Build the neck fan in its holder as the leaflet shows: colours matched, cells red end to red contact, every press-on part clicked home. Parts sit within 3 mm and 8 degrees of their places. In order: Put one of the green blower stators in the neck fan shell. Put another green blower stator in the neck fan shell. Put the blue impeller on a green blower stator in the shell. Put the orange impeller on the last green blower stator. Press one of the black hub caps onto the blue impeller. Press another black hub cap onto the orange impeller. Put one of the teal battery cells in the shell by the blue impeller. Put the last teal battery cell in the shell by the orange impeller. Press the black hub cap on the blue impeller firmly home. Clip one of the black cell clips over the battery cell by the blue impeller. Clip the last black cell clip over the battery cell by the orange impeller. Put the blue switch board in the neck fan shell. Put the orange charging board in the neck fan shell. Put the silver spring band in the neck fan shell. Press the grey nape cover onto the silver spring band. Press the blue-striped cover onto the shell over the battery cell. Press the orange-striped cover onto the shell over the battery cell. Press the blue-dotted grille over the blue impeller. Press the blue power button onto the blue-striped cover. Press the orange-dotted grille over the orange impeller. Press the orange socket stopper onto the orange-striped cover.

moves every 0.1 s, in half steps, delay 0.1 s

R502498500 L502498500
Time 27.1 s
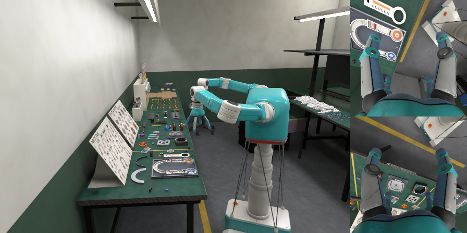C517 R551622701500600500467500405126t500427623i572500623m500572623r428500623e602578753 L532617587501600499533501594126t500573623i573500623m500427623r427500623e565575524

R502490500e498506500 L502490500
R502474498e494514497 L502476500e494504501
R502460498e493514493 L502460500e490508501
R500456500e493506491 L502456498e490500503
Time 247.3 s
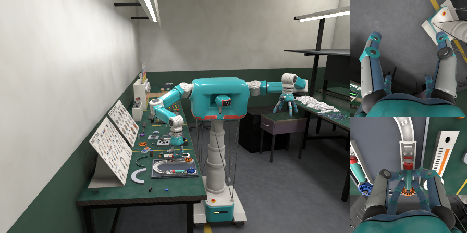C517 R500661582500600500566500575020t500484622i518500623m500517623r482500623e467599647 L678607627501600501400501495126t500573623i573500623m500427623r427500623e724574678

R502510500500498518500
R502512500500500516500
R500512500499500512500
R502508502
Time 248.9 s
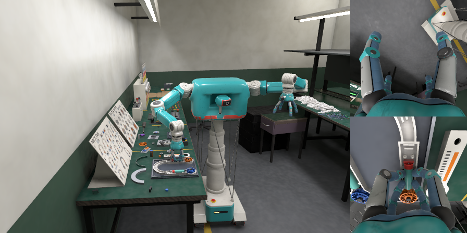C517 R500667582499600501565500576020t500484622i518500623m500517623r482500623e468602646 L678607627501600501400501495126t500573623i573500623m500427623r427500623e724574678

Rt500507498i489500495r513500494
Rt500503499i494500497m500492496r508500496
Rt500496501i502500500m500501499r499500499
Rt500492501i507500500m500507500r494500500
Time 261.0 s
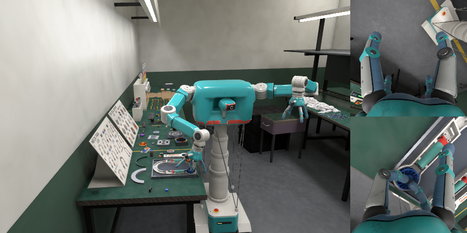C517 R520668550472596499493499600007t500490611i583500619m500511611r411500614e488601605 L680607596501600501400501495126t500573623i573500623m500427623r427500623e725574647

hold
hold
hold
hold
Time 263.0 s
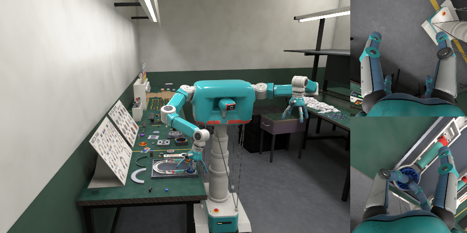C517 R520668550472596499493499600007t500490611i575500622m500511611r408500611e488601605 L680607596501600501400501495126t500573623i573500623m500427623r427500623e725574647

Ri494500501
Ri493500501
Ri493500501
hold
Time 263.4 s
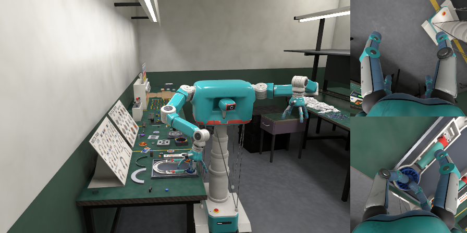C517 R520668550472596499493499600007t500490611i567500623m500511611r408500611e488601605 L680607596501600501400501495126t500573623i573500623m500427623r427500623e725574648

hold
R500502502501502494500
R500504502501502488500
R500506502500500484500
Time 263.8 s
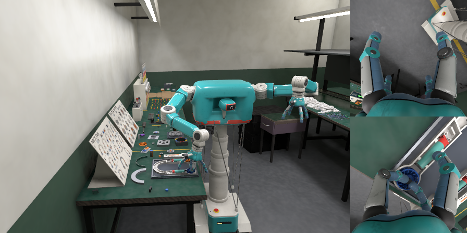C517 R520668550476597499494499600007t500490611i566500623m500511611r408500611e487601605 L680607596501600501400501495126t500573623i573500623m500427623r427500623e725574648

R500510502500498484500
R500510502501500490500
hold
Ri493500500
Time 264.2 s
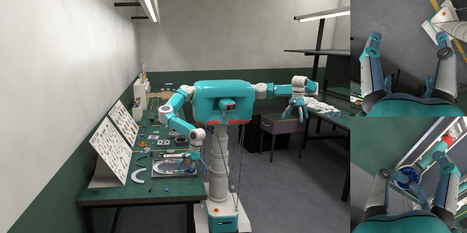C517 R520668550482598499494500600007t500490611i566500623m500511611r408500611e484601607 L680607596501600501400501495126t500573623i573500623m500427623r427500623e725574648

hold
Ri492500500
R500510502500498496500i489500500
R500510502501498494500i487500501
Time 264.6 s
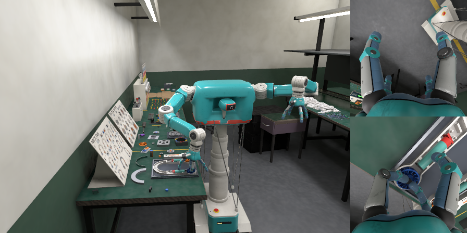C517 R520668550483598499493500600007t500490611i563500622m500511611r408500611e484601607 L680607596501600501400501495126t500573623i573500623m500427623r427500623e725574648

R500510502501500494500i486500502
hold
hold
hold
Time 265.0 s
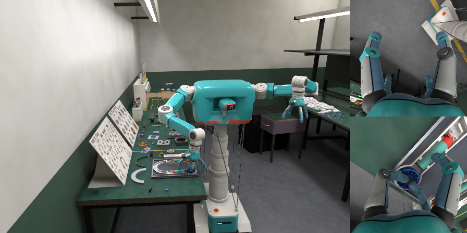C517 R520668550483599499493500600007t500490611i563500621m500511611r408500611e484601607 L680607596501600501400501495126t500573623i573500623m500427623r427500623e725574648

R500512502503500492500
R500512502503500490500
Ri498500503
R500512502501500492500i496500504
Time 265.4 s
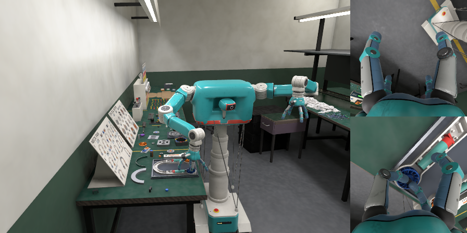C517 R520668550484599499493500600007t500491611i563500621m500511611r408500611e484601607 L680607596501600501400501495126t500573623i573500623m500427623r427500623e725574648

Ri492500505
Ri490500505
Ri486500505
Ri480500504
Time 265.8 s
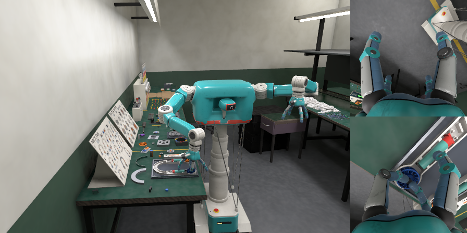C517 R520668550484599499493500600007t500491611i567500623m500511611r408500611e484601607 L680607596501600501400501495126t500573623i573500623m500427623r427500623e725574648

hold
hold
R500512502501500488500
R500512502501500486500
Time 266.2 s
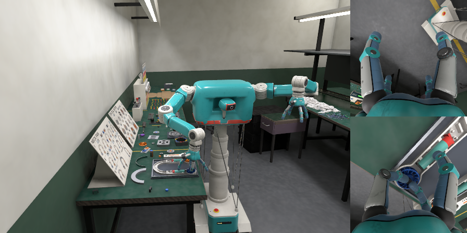C517 R520668550485599498493501600007t500491611i567500623m500511612r408500611e483601607 L680607596501600501400501495126t500573623i573500623m500427623r427500623e725574648

R500512502503500486500
hold
hold
hold
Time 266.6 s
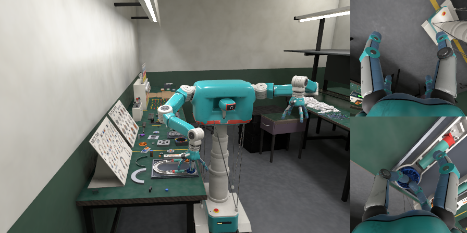C517 R520668550486599499493500600006t500491611i567500623m500510612r408500611e483601607 L680607596501600501400501495126t500573623i573500623m500427623r427500623e725574648

R500514502501500486500
R500514502502500484500
hold
hold
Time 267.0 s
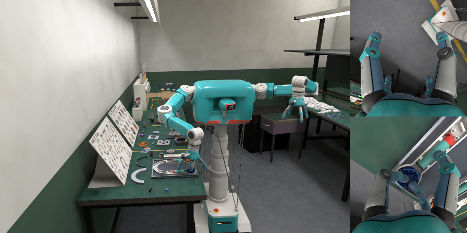C517 R520668550488599499493500600006t500491612i567500623m500510612r408500611e483601607 L680607596501600501400501495126t500573623i573500623m500427623r427500623e725574648

hold
R500516502504500484500
R500516502504500480500
hold
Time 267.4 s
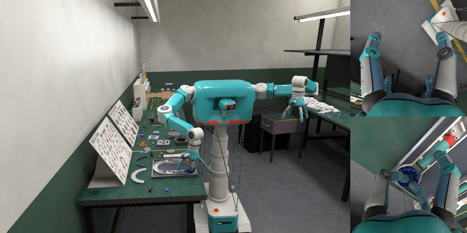C517 R520668550489599499494500600006t500491612i568500623m500510612r408500611e482601607 L680607597501600501400501495126t500573623i573500623m500427623r427500623e725574648

hold
hold
R500518502502498480500
R500516502502498478500
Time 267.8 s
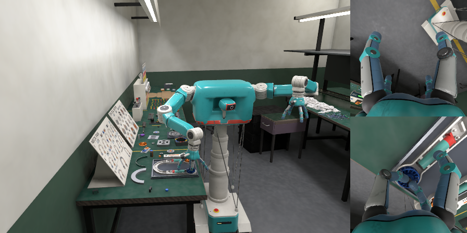C517 R520667550490600499493500600005t500491612i568500622m500510613r408500611e482601608 L680607597500600501400501495126t500573623i573500623m500427623r427500623e725574648

hold
R500518502
R500520502504500484500
hold
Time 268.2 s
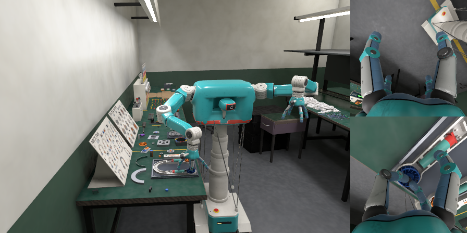C517 R520667550493600499494500600000t500496608i569500622m500503607r408500611e481601608 L680607597501600501400501495126t500573623i573500623m500427623r427500623e725574648

hold
hold
Rt500491502i525500488m500499497r497500498
Rt500485503i529500484m500516504
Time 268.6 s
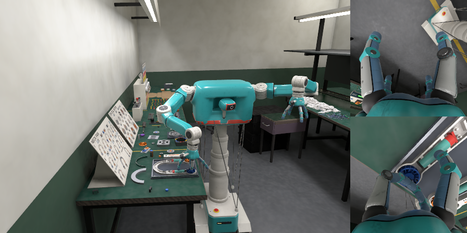C517 R521667550494600499494500600000t500495608i571500622m500503606r407500611e481602608 L680607597501600501400501495126t500573623i573500623m500427623r427500623e725574648

Ri530500481m500517505r497500498
Ri518500485
Rt500495502i507500494m500513506
Rt500497502i500500501m500511506
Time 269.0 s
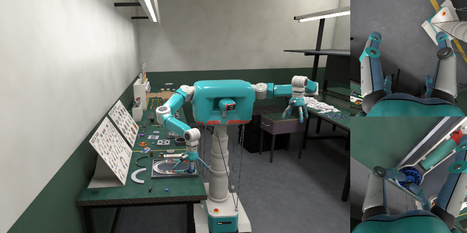C517 R520669550498600500493500600019t500482610i602500603m500514607r404500609e480603609 L680607596501600501400501495126t500573623i573500623m500427623r427500623e725574647

Ri495500505m500511506
Rt500498502m500510507
Rt500499503i497500503m500510508
R498508504
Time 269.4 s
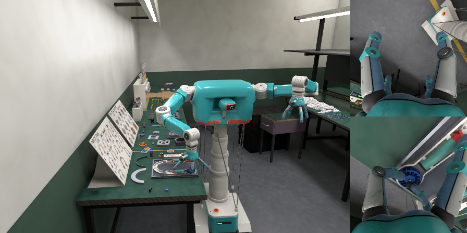C517 R520669550499600500493500600024t500481611i597500608m500518609r404500609e480603609 L680607596501600501400501495126t500573623i573500623m500427623r427500623e725574648

Rm500508507
Rt500500501m500502502
Rt500503499i499500501m500496498r501500501
Rt500505497i496500503m500492496r504500503
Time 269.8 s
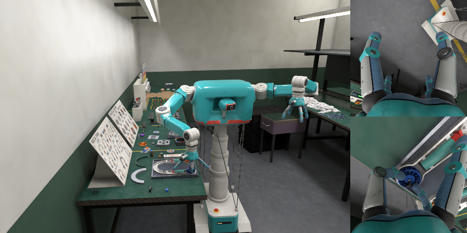C517 R520669550499600500493500600022t500484610i596500609m500519610r404500609e480603609 L680607596501600501400501495126t500573623i573500623m500427623r427500623e725574648

Ri495500505m500491496r507500505
Ri495500504
Rt500500501m500498500r505500504
Rt500498501m500501501r506500504
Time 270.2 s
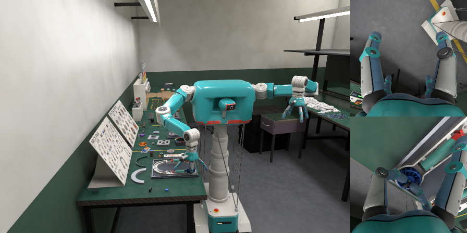C517 R520670550498600500493499600012t500487608i595500609m500512607r411500614e480603609 L680607596501600501400501495126t500573623i573500623m500427623r427500623e725574648

Rt500497502m500503502
Ri495500504
R500498502500500504500t500497502m500504503r499500500
R500494502499500510500i495500504r497500498
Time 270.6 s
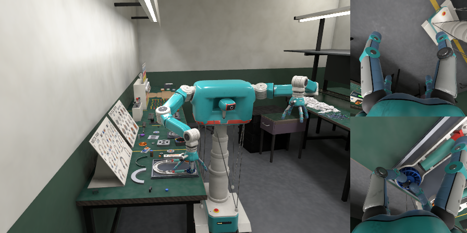C517 R520669550496600500493500600014t500485609i594500610m500513608r415500617e480603609 L680607596501600501400501495126t500573623i573500623m500427623r427500623e725574648

R500490502498500518500i495500504r496500497
R500486502498500522500t500498501i499500501r496500497
R502482502498500524500m500502501r496500497
R500482500498500524500t500498501i506500495m500503501r493500494
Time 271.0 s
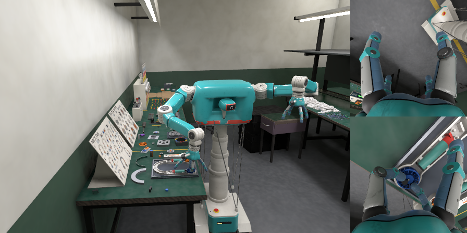C517 R520667550481598499493500600020t500483610i591500613m500516610r410500614e484601606 L680607596501600501400501495126t500573623i573500623m500427623r427500623e725574648

R500486500498500520500t500499501r493500495
R500490500499500512500
R500494502499500506500
hold
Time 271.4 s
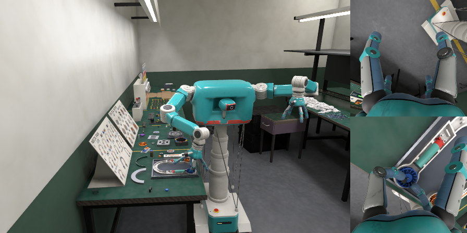C517 R520665550471596498493500600023t500482611i596500609m500518611r404500608e487599605 L680607596501600501400501495126t500573623i573500623m500427623r427500623e725574648

hold
hold
hold
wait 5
R500492502
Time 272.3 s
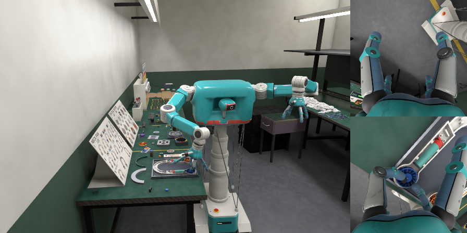C517 R520665550471596498493500600023t500482611i596500609m500518611r404500608e487599605 L680607596501600501400501495126t500573623i573500623m500427623r427500623e725574648

R500486502
R500478502501500494500
R498472502501500486500
R496468502502500476500
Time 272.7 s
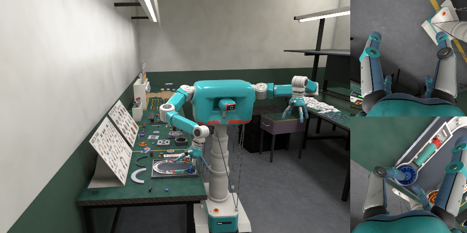C517 R520661550478598499493500600023t500482611i596500609m500518611r404500608e485597605 L680607596501600501400501495126t500573623i573500623m500427623r427500623e725574648

R498468502503500470500
R498472502501500472500
R498480502500500478500
R498486500501500486500
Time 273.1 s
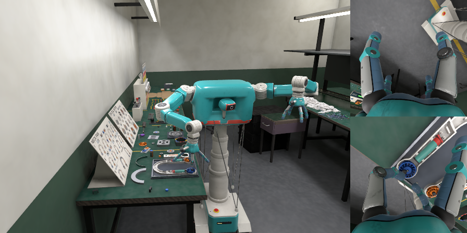C517 R520656550497600500493500600023t500482611i596500609m500518611r404500608e478596609 L680607596501600501400501495126t500573623i573500623m500427623r427500623e725574648

R500490500501500492500
R500494502500500496500
hold
R500496502
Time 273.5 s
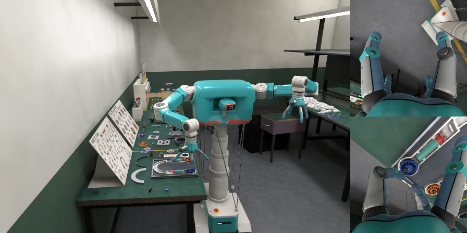C517 R520655550499600500493500600023t500482611i596500609m500518611r404500608e477596609 L680607596501600501400501495126t500573623i573500623m500427623r427500623e725574648

hold
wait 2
R502504500500512500500t500502499m500498499
R504510500500526498500t500504498i497500502m500494497r503500502
R506518501500542498500t500502499i501500500m500498499r501500500
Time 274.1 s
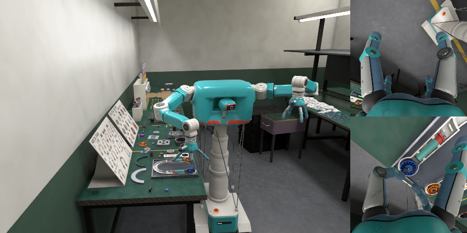C517 R520656550499600500499500600021t500483611i596500609m500518611r404500608e478597609 L680607596501600501400501495126t500573623i573500623m500427623r427500623e725574648

R508522499500550500500t500500501m500500501r499500499
R508520499500546500500
R506514501498534500500t500499501r499500499
R504506500498522500500
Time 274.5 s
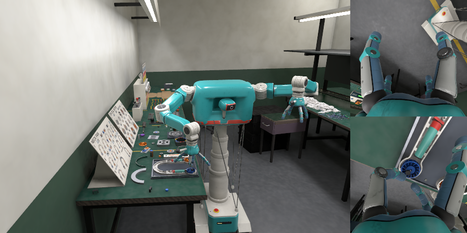C517 R522661549500600500534500594019t500484611i596500608m500516611r404500608e479600609 L680607596501600501400501495126t500573623i573500623m500427623r427500623e725574648

R502502502500512500500
R502500500500506500500
R502500502500504500500
hold
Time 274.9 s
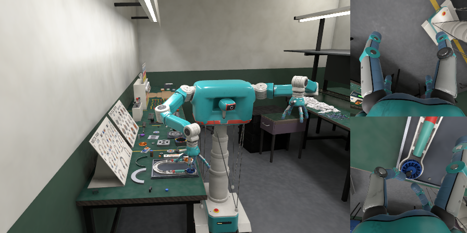C517 R522662549500600500540500592019t500483611i596500608m500516611r404500608e480601609 L680607596501600501400501495126t500573623i573500623m500427623r427500623e725574648

hold
Rr500500501
hold
Rr500500501
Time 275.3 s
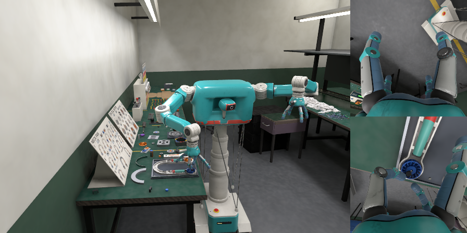C517 R522662549500600500540500592019t500483611i596500608m500516611r403500608e480601609 L680607596501600501400501495126t500573623i573500623m500427623r427500623e725574648

hold
R500498500
R500506502r499500499
R500514502
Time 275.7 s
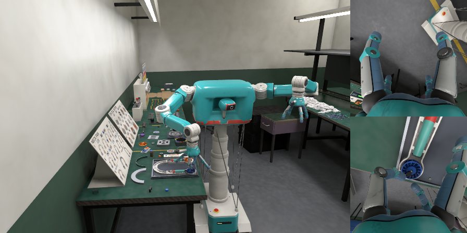C517 R522664549500600500540500592019t500483611i596500608m500516611r405500610e480601609 L680607596501600501400501495126t500573623i573500623m500427623r427500623e725574648

R500520502
R500522500
R498518502
R498512502
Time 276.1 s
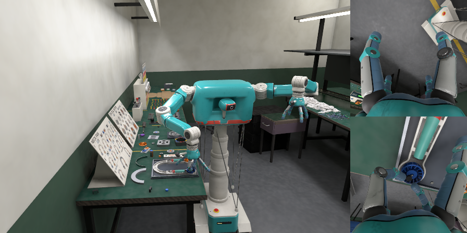C517 R522668549500600500540500592019t500483611i596500608m500516611r405500610e481603609 L680607596501600501400501495126t500573623i573500623m500427623r427500623e725574648

hold
hold
hold
Rt500505500m500495500
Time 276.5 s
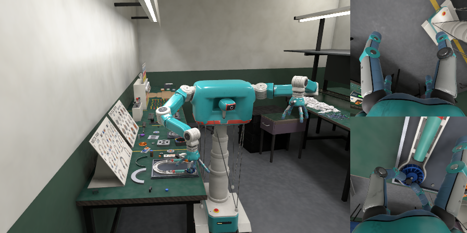C517 R522669549500600500540500592019t500484611i596500608m500516611r405500610e481604609 L680607596501600501400501495126t500573623i573500623m500427623r427500623e725574648

hold
Rt500505500m500495500
Rt500505500m500495500
Rt500505500m500495500
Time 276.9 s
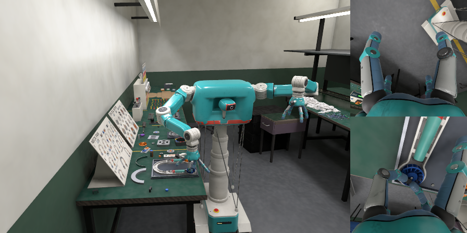C517 R522669549500600500540500592008t500489612i596500608m500511612r405500610e481604609 L680607596501600501400501495126t500573623i573500623m500427623r427500623e725574648

Rt500501499m500498498r499500499
R500500502t500502497i496500503m500494495r501500501
Rt500502496i495500504r504500503
Rt500504497i495500504m500494496r505500504
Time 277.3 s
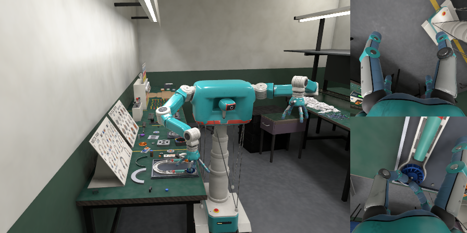C517 R522669549500600500540500592008t500489611i593500611m500510611r407500611e481604609 L680607596501600501400501495126t500573623i573500623m500427623r427500623e725574648

Ri495500504m500494497r505500504
Ri495500504r505500504
Ri494500504r505500503
Ri494500504r502500502
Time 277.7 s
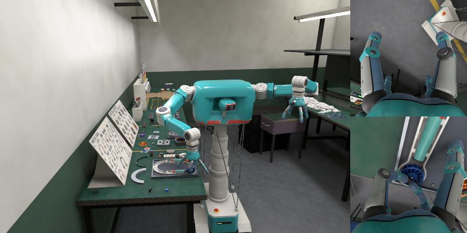C517 R522669549500600500540500592008t500489611i588500615m500510611r413500616e481604609 L680607596501600501400501495126t500573623i573500623m500427623r427500623e725574648

R500496502i494500504r501500501
R500492502i495500503r503500502
R498486502i495500503r502500501
R496480502r501500500
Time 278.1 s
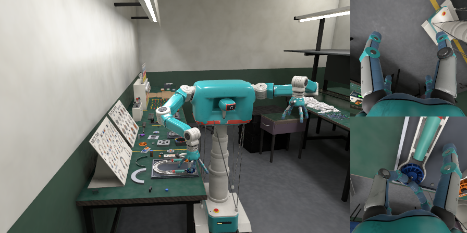C517 R522668550500600500540500592007t500490611i582500619m500510611r416500618e480603609 L680607596501600501400501495126t500573623i573500623m500427623r427500623e725574648

R494482503r501500500
R493488505r503500501
R493492505r504500502
R496494504
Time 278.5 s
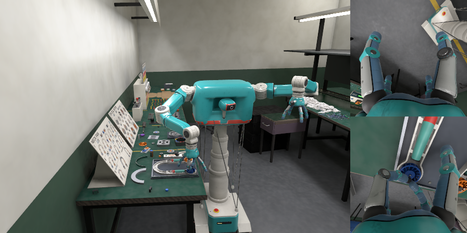C517 R521665550500600500540500592008t500490611i580500620m500511611r418500619e479602610 L680607596501600501400501495126t500573623i573500623m500427623r427500623e725574648

hold
R498496502
hold
hold
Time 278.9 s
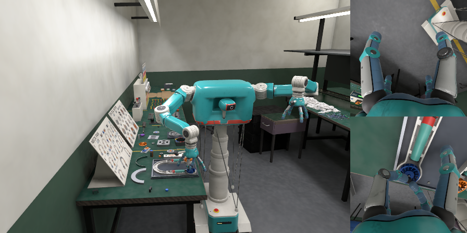C517 R520665550500600500540500592008t500490611i580500620m500511611r420500619e478602610 L680607596501600501400501495126t500573623i573500623m500427623r427500623e725574648

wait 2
R500498502
R498500502
R498508502
R498514502
R500512502
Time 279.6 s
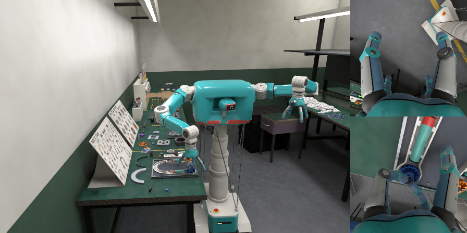C517 R520667550500600500540500592008t500490611i580500620m500511611r420500619e478603610 L680607596501600501400501495126t500573623i573500623m500427623r427500623e725574648

R502506500
hold
hold
R500502502
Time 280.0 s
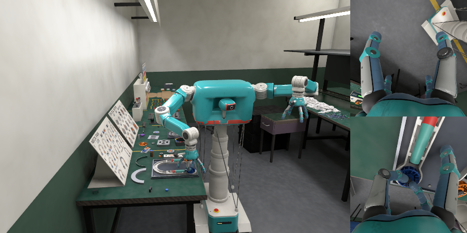C517 R520668550500600500540500592007t500490611i580500620m500511611r420500619e479603610 L680607596501600501400501495126t500573623i573500623m500427623r427500623e725574648

hold
hold
R500500502t500503498m500495497r501500501
Rt500501499m500499499r501500500
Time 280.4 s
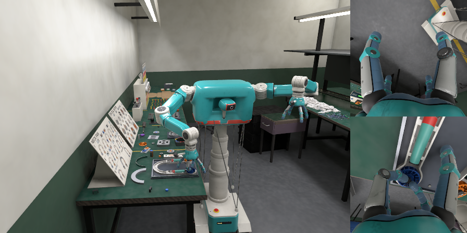C517 R520668550500600500540500592008t500489611i580500620m500511611r420500620e479603610 L680607596501600501400501495126t500573623i573500623m500427623r427500623e725574648

Rt500499500m500501500r500500499
R500498502t500497500m500503500r499500500
R500496502t500496500m500504500
R500490502t500495500i501500499m500505500r499500500
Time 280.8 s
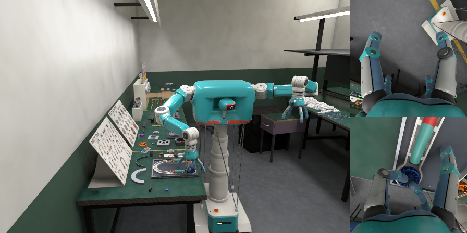C517 R520668550500600500540500592011t500488611i580500620m500512611r419500619e479603610 L680607596501600501400501495126t500573623i573500623m500427623r427500623e725574648

R502478500t500496500i509500495m500505500r493500495
R502466500i511500493r491500494
R500466502i511500492r489500492
R498472504500500502500i508500494r491500494
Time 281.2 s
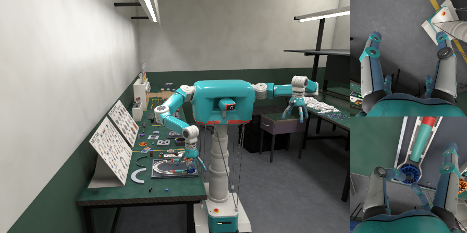C517 R520663550500600500540500592020t500483611i589500615m500517611r412500615e478601610 L680607596501600501400501495126t500573623i573500623m500427623r427500623e725574647

R500480502i508500493r493500495
R502486500i507500494
R500492502i505500495
R500494502i503500497
